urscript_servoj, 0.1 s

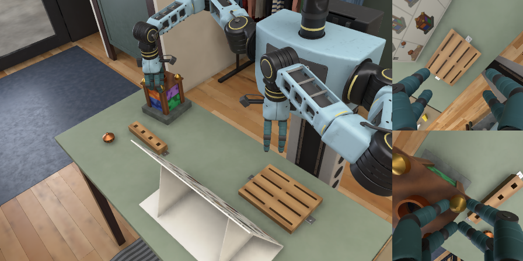R joints 73 120 -77 125 -85 83 141, 273 -491 165, 1 -1 -100, 72 70 0, 21, tips 18 -18 130, 19 19 131, -19 7 128, -19 -7 127. L joints 98 29 -75 135 -71 98 -33, 252 51 251, 0 0 -100, -78 -63 0, 79, tips 19 48 131, 19 -48 131, -19 -48 131, -19 48 131. Torso joints 730. Base. Camera 802 453 895, -44 -60 -67, -75 65 -10
servoj([1.2711, 2.0896, -1.3415, 2.1741, -1.4793, 1.4487, 2.4670]) # right
rq_move(206) # right
set_thumb([0.018, -0.018, 0.130]) # right
set_index([0.019, 0.019, 0.131]) # right
set_middle([-0.019, 0.007, 0.128]) # right
set_ring([-0.019, -0.007, 0.127]) # right
servoj([1.7109, 0.5102, -1.3109, 2.3595, -1.2461, 1.7111, -0.5770]) # left
rq_move(74) # left
set_thumb([0.019, 0.048, 0.131]) # left
set_index([0.019, -0.048, 0.131]) # left
set_middle([-0.019, -0.048, 0.131]) # left
set_ring([-0.019, 0.048, 0.131]) # left
set_torso([0.730])
set_base([0.000, 0.000, 0.0000])

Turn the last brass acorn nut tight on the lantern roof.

servoj([1.3052, 2.0720, -1.3591, 2.1948, -1.4865, 1.4563, 1.8221]) # right
rq_move(195) # right
set_thumb([0.018, -0.021, 0.130]) # right
set_index([0.019, 0.021, 0.131]) # right
set_middle([-0.019, 0.009, 0.127]) # right
set_ring([-0.019, -0.009, 0.127]) # right
servoj([1.7098, 0.5098, -1.3128, 2.3607, -1.2485, 1.7099, -0.5763]) # left
rq_move(73) # left
set_middle([-0.019, -0.049, 0.131]) # left
set_ring([-0.019, 0.049, 0.131]) # left
set_base([0.000, 0.000, -0.0001])
